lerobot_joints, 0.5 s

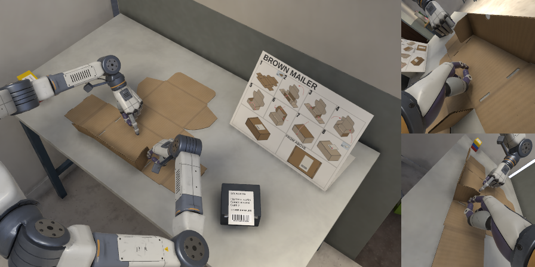R joints 47 32 -58 85 80 -64 -45, 542 -89 38, 0 0 -100, 16 99 0, 0, tips 32 78 94, 29 110 122, 6 40 64, -10 38 59, -22 38 54. L joints 58 18 -51 38 89 -81 -94, 627 160 8, 0 -2 -100, 17 99 -2, 0, tips 32 -79 95, 29 -112 120, 5 -40 64, -10 -38 59, -22 -37 55. Torso joints 728. Base. Camera -1 -675 1219, 48 38 -79, 63 -78 0
{"right_j1.pos": 46.9, "right_j2.pos": 32.4, "right_j3.pos": -57.7, "right_j4.pos": 84.6, "right_j5.pos": 79.9, "right_j6.pos": -63.8, "right_j7.pos": -45.3, "right_grip.pos": 0, "right_thumb_x.pos": 32.2, "right_thumb_y.pos": 77.8, "right_thumb_z.pos": 94.2, "right_index_x.pos": 28.6, "right_index_y.pos": 109.6, "right_index_z.pos": 121.7, "right_middle_x.pos": 5.7, "right_middle_y.pos": 40.1, "right_middle_z.pos": 63.9, "right_ring_x.pos": -9.5, "right_ring_y.pos": 37.7, "right_ring_z.pos": 58.6, "right_little_x.pos": -21.9, "right_little_y.pos": 37.8, "right_little_z.pos": 54.3, "left_j1.pos": 57.5, "left_j2.pos": 18.1, "left_j3.pos": -51.4, "left_j4.pos": 37.7, "left_j5.pos": 89.3, "left_j6.pos": -81.0, "left_j7.pos": -93.8, "left_grip.pos": 0, "left_thumb_x.pos": 32.3, "left_thumb_y.pos": -78.5, "left_thumb_z.pos": 94.6, "left_index_x.pos": 29.5, "left_index_y.pos": -112.3, "left_index_z.pos": 120.1, "left_middle_x.pos": 5.2, "left_middle_y.pos": -40.2, "left_middle_z.pos": 63.7, "left_ring_x.pos": -10.0, "left_ring_y.pos": -37.7, "left_ring_z.pos": 58.9, "left_little_x.pos": -22.1, "left_little_y.pos": -37.4, "left_little_z.pos": 54.8, "t1.pos": 727.8, "forward.pos": 0.0, "left.pos": 0.0, "turn_left.pos": 0.0}

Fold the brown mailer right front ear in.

{"right_j1.pos": 50.4, "right_j2.pos": 23.5, "right_j3.pos": -60.4, "right_j4.pos": 76.8, "right_j5.pos": 84.4, "right_j6.pos": -70.9, "right_j7.pos": -60.1, "right_grip.pos": 0, "right_thumb_x.pos": 33.1, "right_thumb_y.pos": 77.8, "right_thumb_z.pos": 94.1, "right_index_x.pos": 29.3, "right_index_y.pos": 113.6, "right_index_z.pos": 119.5, "right_middle_x.pos": 5.7, "right_middle_y.pos": 40.1, "right_middle_z.pos": 63.9, "right_ring_x.pos": -9.6, "right_ring_y.pos": 37.7, "right_ring_z.pos": 58.5, "right_little_x.pos": -21.5, "right_little_y.pos": 37.3, "right_little_z.pos": 55.1, "left_j1.pos": 57.1, "left_j2.pos": 17.3, "left_j3.pos": -54.4, "left_j4.pos": 37.0, "left_j5.pos": 85.0, "left_j6.pos": -78.5, "left_j7.pos": -93.0, "left_grip.pos": 0, "left_thumb_x.pos": 32.2, "left_thumb_y.pos": -78.5, "left_thumb_z.pos": 95.1, "left_index_x.pos": 25.9, "left_index_y.pos": -79.8, "left_index_z.pos": 126.7, "left_middle_x.pos": 5.2, "left_middle_y.pos": -39.9, "left_middle_z.pos": 63.7, "left_ring_x.pos": -10.0, "left_ring_y.pos": -37.3, "left_ring_z.pos": 59.3, "left_little_x.pos": -22.0, "left_little_y.pos": -37.4, "left_little_z.pos": 54.8, "t1.pos": 726.4, "forward.pos": 0.0, "left.pos": 0.0, "turn_left.pos": 0.0}
